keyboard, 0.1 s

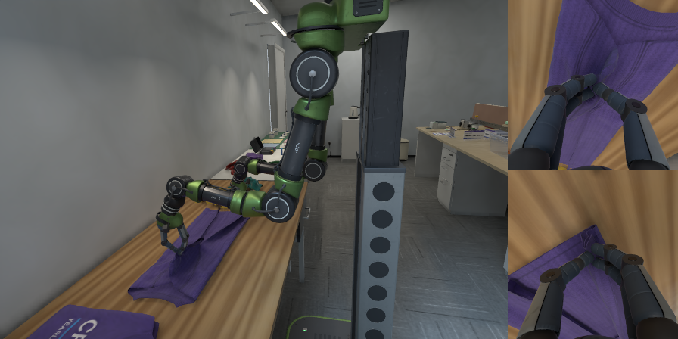R -87 578 1360, 19 98 -5, 78 -18 -60, 0, tips 0 -7 145, 12 6 147, -12 5 146. L -303 528 892, 15 99 -4, -99 15 -4, 0, tips 0 8 145, 12 -4 147, -12 -5 146. Base. Camera 1411, -2 27 96, 100 6 0

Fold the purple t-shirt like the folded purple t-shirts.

R> d5 r3 s1 L> d11 r7 s2 j1
